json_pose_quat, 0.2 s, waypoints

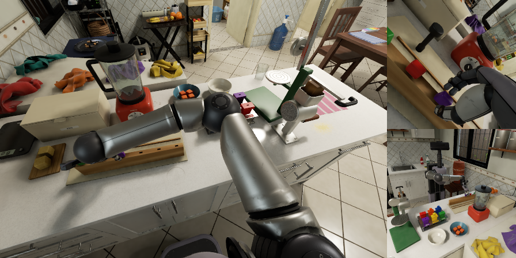R 463 149 97, 0 0 -100, 100 -6 0, 28, tips 12 19 104, 20 59 105, 5 60 105, -8 34 55. Base. Head -16 50. Camera 125 -22 563, 61 -18 -77, -28 -96 0
{"arm": {"position": [0.463, 0.149, 0.097], "rotation": [0.001, -0.727, -0.687, 0.000], "gripper": 0.028, "thumb": [0.012, 0.019, 0.104], "index": [0.020, 0.059, 0.105], "middle": [0.005, 0.060, 0.105], "ring": [-0.008, 0.034, 0.055]}, "base": [0.000, 0.000, 0.000], "head": [-0.283, 0.880]}

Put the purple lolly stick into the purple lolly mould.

{"arm": {"position": [0.462, 0.149, 0.094], "rotation": [0.002, -0.727, -0.687, -0.002], "thumb": [0.013, 0.020, 0.104], "middle": [0.005, 0.059, 0.105], "ring": [-0.008, 0.034, 0.054]}}
